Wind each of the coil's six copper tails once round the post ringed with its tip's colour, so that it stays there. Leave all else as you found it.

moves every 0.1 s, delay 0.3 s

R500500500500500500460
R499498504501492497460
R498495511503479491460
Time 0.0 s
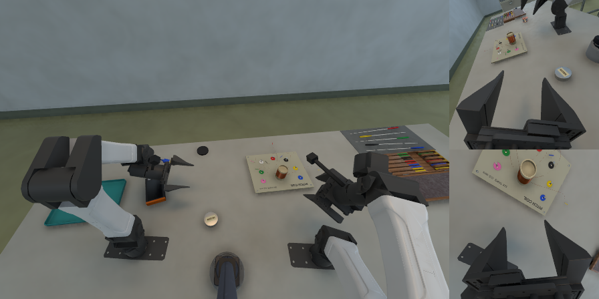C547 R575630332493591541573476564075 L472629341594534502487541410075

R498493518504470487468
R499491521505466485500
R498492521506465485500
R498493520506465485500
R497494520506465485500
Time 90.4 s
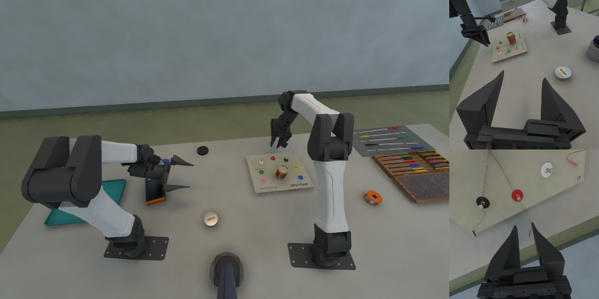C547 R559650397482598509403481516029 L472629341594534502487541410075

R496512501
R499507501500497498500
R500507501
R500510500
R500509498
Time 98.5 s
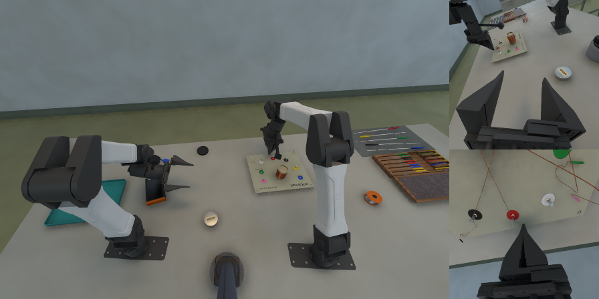C547 R553656391493599515400493498000 L472629341594534502487541410075

hold
hold
hold
hold
hold
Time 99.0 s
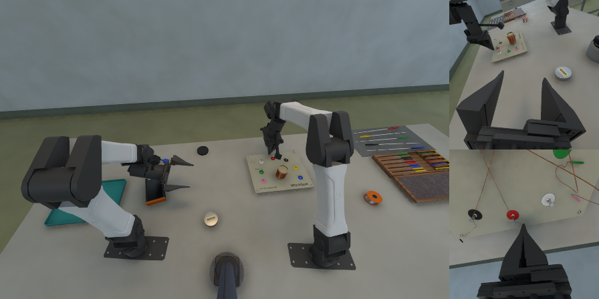C547 R553656391493599515400493498000 L472629341594534502487541410075

hold
hold
hold
hold
R498495501502500500520
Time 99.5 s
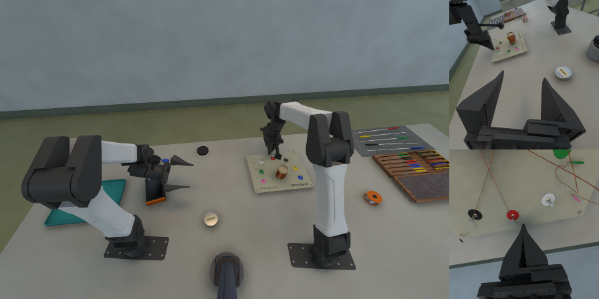C547 R553656391493599515400493498000 L472629341594534502487541410075

hold
hold
hold
hold
R498496504501500500500
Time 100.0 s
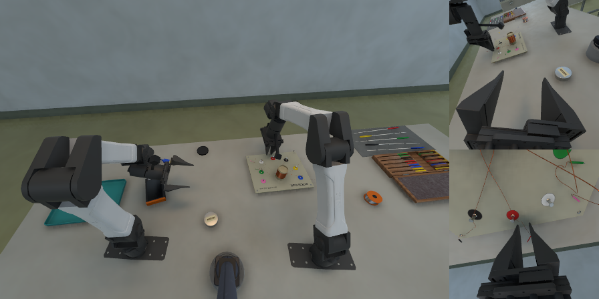C547 R553656391493599515400493497020 L472629341594534502487541410075

R497499507500500500500
R495497510499500500500
R495495511499499500500
R496485507500498500500
R496471502502496499500
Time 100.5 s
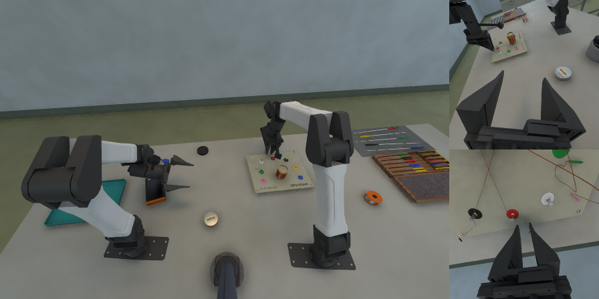C547 R553655392493599515400493497020 L472629341594534502487541410075

R495468496503489498500
R492470490504478495500
R490473486505469494500
R488473486507466493500
R489477482507465493500
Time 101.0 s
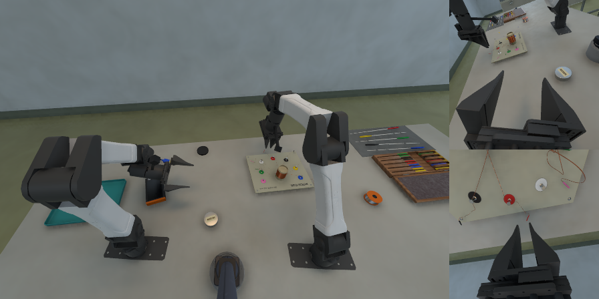C547 R551647393493599515401495488020 L472629341594534502487541410075

R488483479506465492500
R488490477505466492500
R487494477505466491500
R487497477505466491500
R487498477505466491500
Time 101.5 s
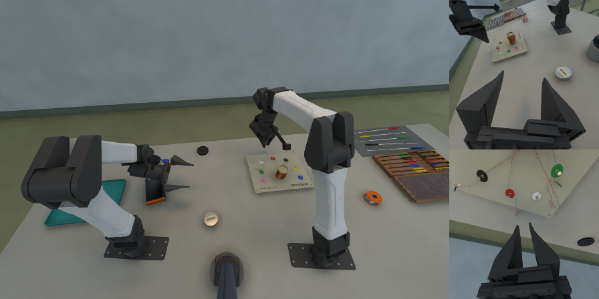C547 R546639387494598519418506443020 L472629341594534502487541410075

R488501479505468491500
R489506481504471492500
R493506486503479494500
R497503492
hold
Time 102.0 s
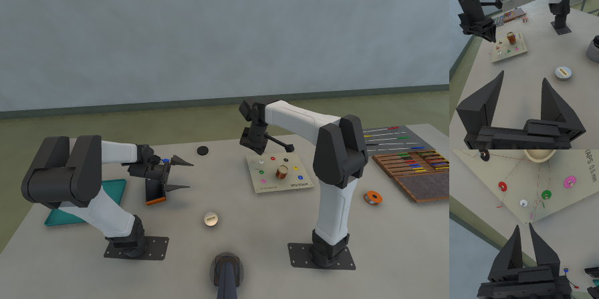C547 R539640375496597522465520408020 L472629341594534502487541410075

hold
R501498500502499499495
R501509498501500496500
R501520495499501494500
R500526494498501492500
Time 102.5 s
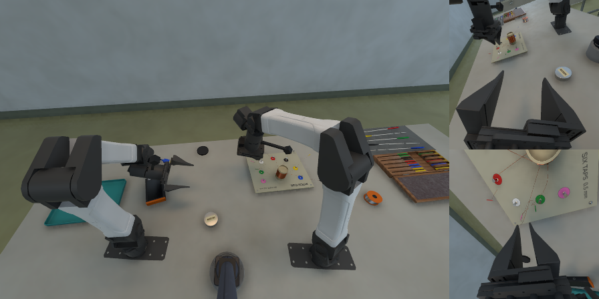C547 R538642372497597522478521405020 L472629341594534502487541410075

R500529493498501491500
R500532490497501490500
R501532489497501491500
R501527492498501493500
R501521494500501495500
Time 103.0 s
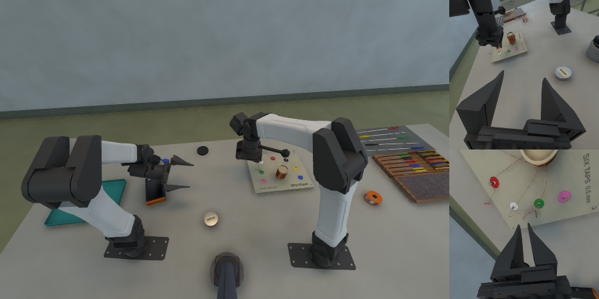C547 R537648371504597523479523405015 L472629341594534502487541410075

R501516496
R502513496500501499500
hold
hold
hold
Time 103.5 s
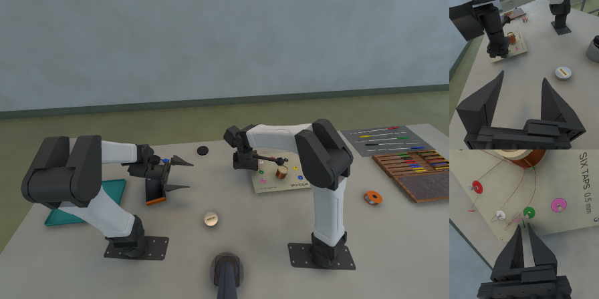C547 R537657369513597522480524405015 L472629341594534502487541410075

hold
hold
hold
hold
hold
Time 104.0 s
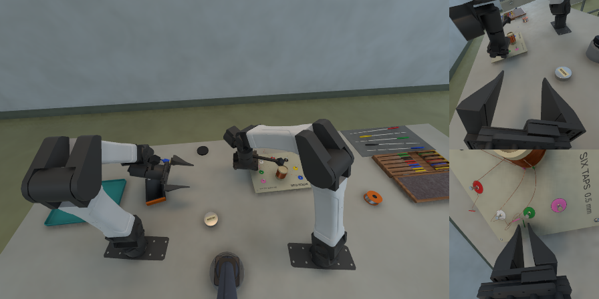C547 R537657369513597522480524405015 L472629341594534502487541410075

hold
hold
R502515495
R502517493
hold
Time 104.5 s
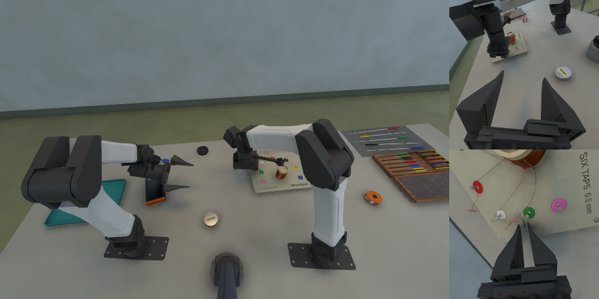C547 R537657369513597522480524405015 L472629341594534502487541410075

hold
hold
hold
R501517493
hold
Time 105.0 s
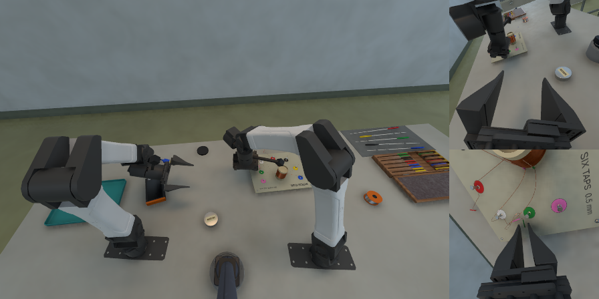C547 R538657369513596524480526406015 L472629341594534502487541410075

hold
R501508498495500506500
R500500502492499512500
R500500502490499516500
R500502501490499516500
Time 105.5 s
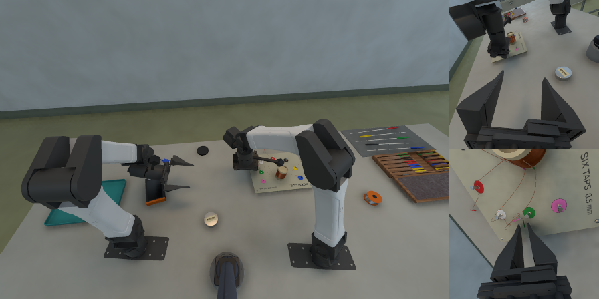C547 R538657369513596524480526405015 L472629341594534502487541410075

R500502501493499511500
hold
hold
R501502501500500501485
hold
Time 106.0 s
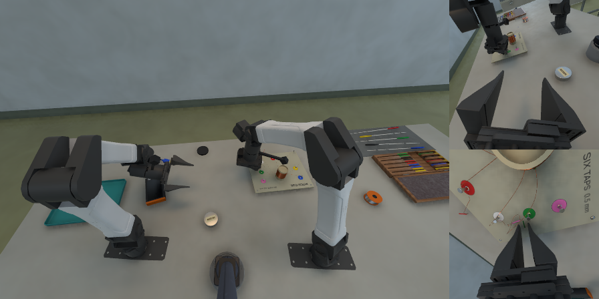C547 R537657369494599512478510403015 L472629341594534502487541410075

hold
hold
hold
hold
R500501501
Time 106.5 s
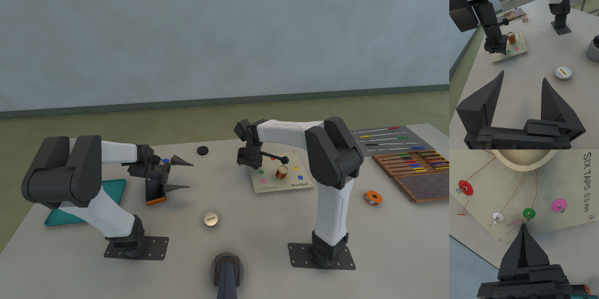C547 R537657369493599511478509403001 L472629341594534502487541410075

R498494501500500499500
R495486502501500499500
R487480506502502500500
R477479509503503503500
R469481511503504505500
R466483510503505506500
R463482507504506507500
R462480502505506509500
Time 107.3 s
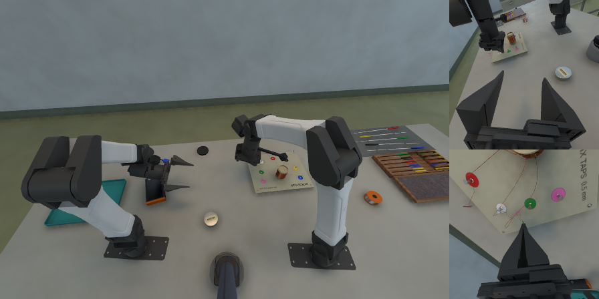C547 R532650371492599514476511404001 L472629341594534502487541410075

R464486492505507509500
R469494485504506508500
R478496487504504506500
R489494493
hold
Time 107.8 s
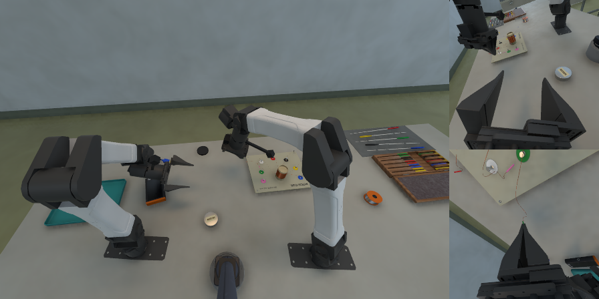C547 R517644371482596521465514407001 L472629341594534502487541410075

hold
hold
hold
hold
hold
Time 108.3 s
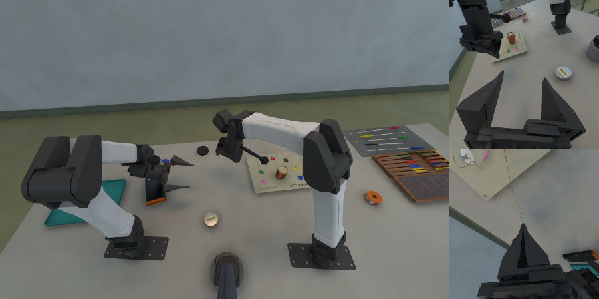C547 R513644368480595523463514408001 L472629341594534502487541410075

hold
R496508500501501501500
R495522500500501500500
R493529500500501500500
R491531501
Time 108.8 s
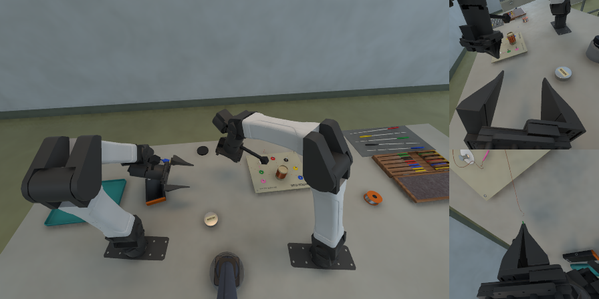C547 R513644368480595523463514408001 L472629341594534502487541410075

R490529503500501500500
R491526506500500500500
R495520509
R499514510499500500500
R499507513
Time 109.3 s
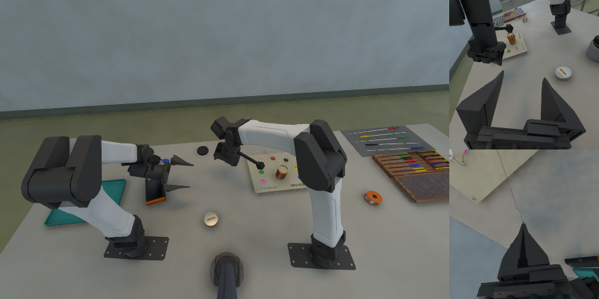C547 R510653369480595524462515409001 L472629341594534502487541410075

R499502517
R498499514
hold
hold
R496501504
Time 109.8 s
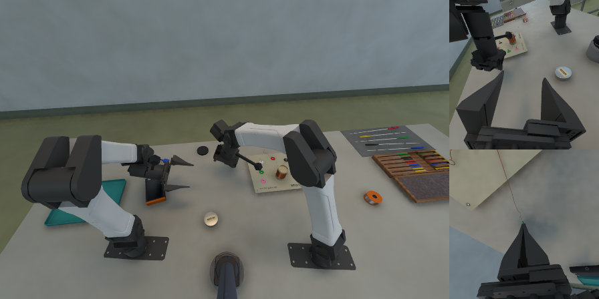C547 R511658373481596523461514409001 L472629341594534502487541410075

R496501504500499501519
hold
hold
hold
R497499502
R500486500501500502500
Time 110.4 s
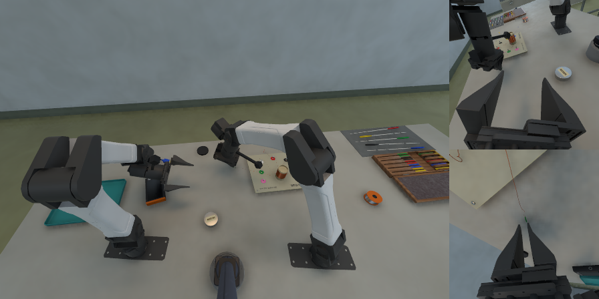C547 R511658375481595523461515409020 L472629341594534502487541410075

R505472498501502502500
R510458497500508503500
R515452499498516505500
R524459500496525507500
R532472499495531507500
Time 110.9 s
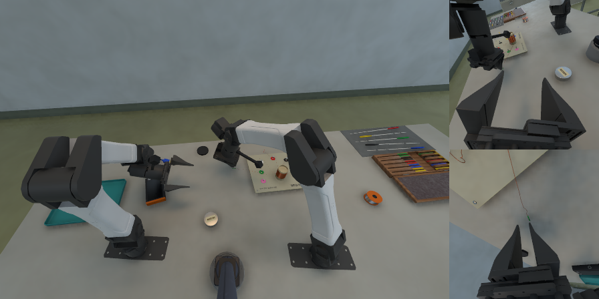C547 R512656374481596523461514409020 L472629341594534502487541410075

R536483500494534507500
R537491500494535508500
R538501497493536507500
R537508496493536507500
R530516497495531506500
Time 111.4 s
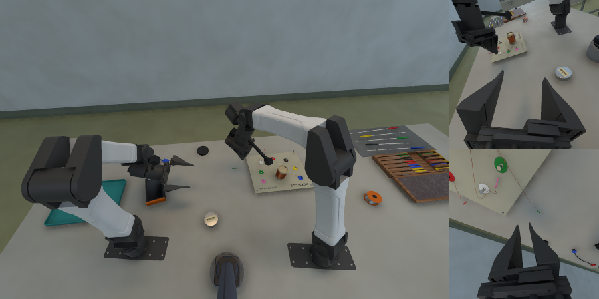C547 R525642374483596523424503435020 L472629341594534502487541410075

R523520498496525505500
R513514499498516504500
hold
hold
hold
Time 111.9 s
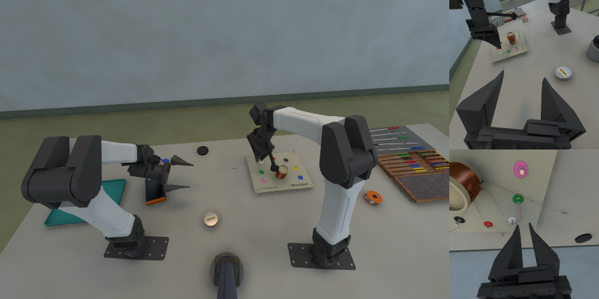C547 R539648373487597521403492475020 L472629341594534502487541410075

R499509500500505501495
R498520501499508500500
R499523501499507500500
R500520501
R501516497499502500500
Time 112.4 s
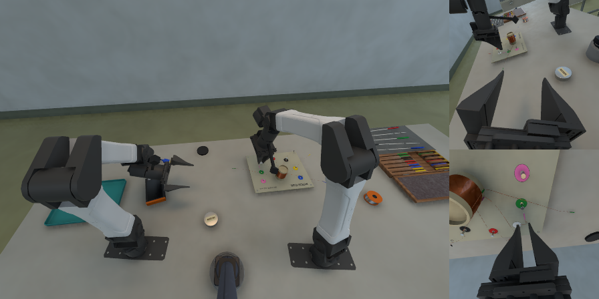C547 R540651373487597521402491483015 L472629341594534502487541410075

R502512496500501500500
R502509496
hold
R501506497499501499500
hold
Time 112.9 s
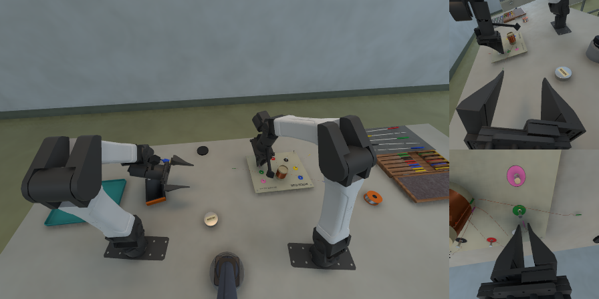C547 R540657374487597523401490488015 L472629341594534502487541410075

hold
R502505498499501499485
hold
hold
hold
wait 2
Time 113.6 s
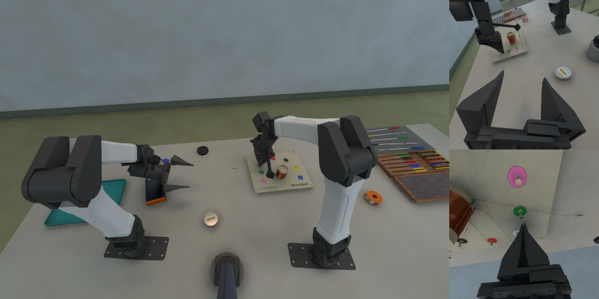C547 R540657374488596523401490489000 L472629341594534502487541410075

R501503498499500500500
R499494500500498499500
R496484502501494499500
R493476506502489498500
R488473509503484497500
R485476509503481497500
R485483507502480496500
R486490503501480495500
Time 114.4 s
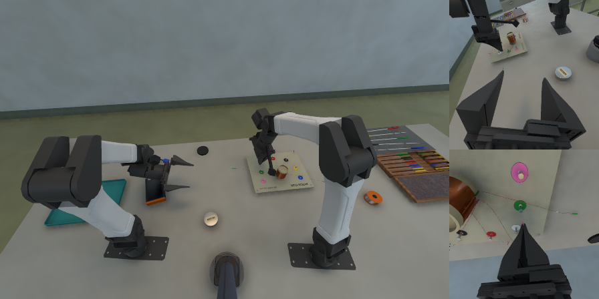C547 R538650375487597523403493477001 L472629341594534502487541410075

R485492501501479495500
R484491499502479496500
R485490499503479496500
R487492496503480496500
R488494493503480496500
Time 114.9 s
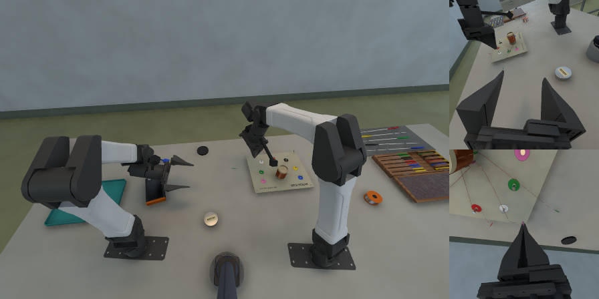C547 R531643376485597522415499447001 L472629341594534502487541410075

R488495492504480496500
R487495493504479497500
R488495490504479497500
R490494488504480497500
R491495487504480498500
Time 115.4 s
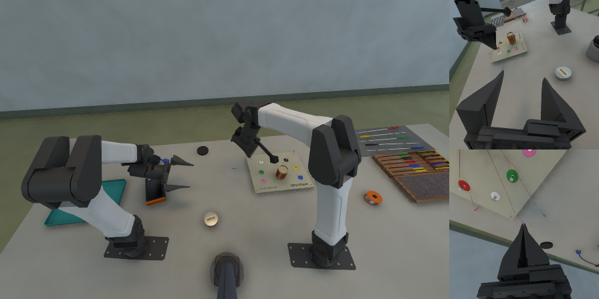C547 R526642373485597521436506424001 L472629341594534502487541410075

R492496487505479498500
R493498486505479498500
R493499485505479498500
R494500485504479498500
R495500485504480498500
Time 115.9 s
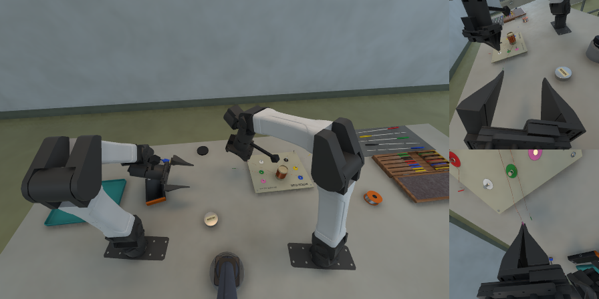C547 R523642367484597519461512409001 L472629341594534502487541410075

R496501485505480498500
R497502484505479498500
R497502483505479498500
R497503483505479499500
R498505482505480499500
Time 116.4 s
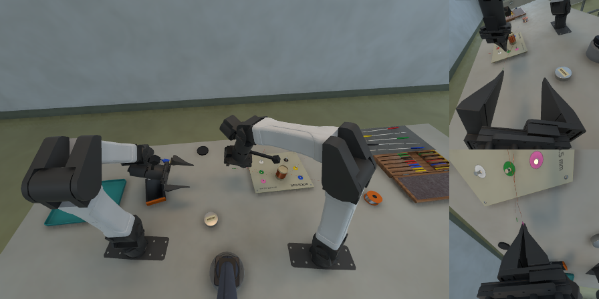C547 R522644360483597518492516402001 L472629341594534502487541410075

R498506483505481499500
R497503488504486500500
hold
hold
hold
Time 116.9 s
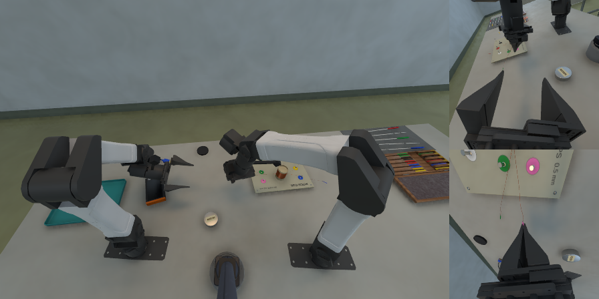C547 R522648351482597516524521405001 L472629341594534502487541410075

R496508499501499501500
R495518499500499500500
R493524497
R491524496
R492518492500500501500
R493509489501500502500
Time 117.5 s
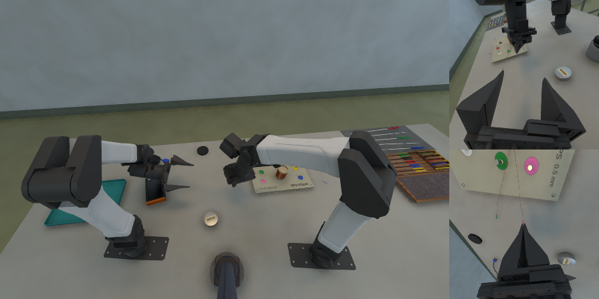C547 R522650350482597517526521406001 L472629341594534502487541410075

R496504487
R498500487
R497497491
hold
hold
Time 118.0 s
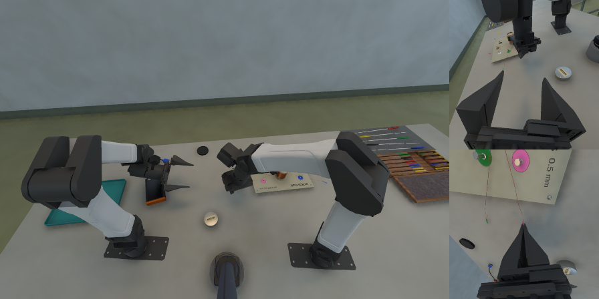C547 R521657347483597517526521406001 L472629341594534502487541410075

hold
R494497500501500503527
hold
hold
hold
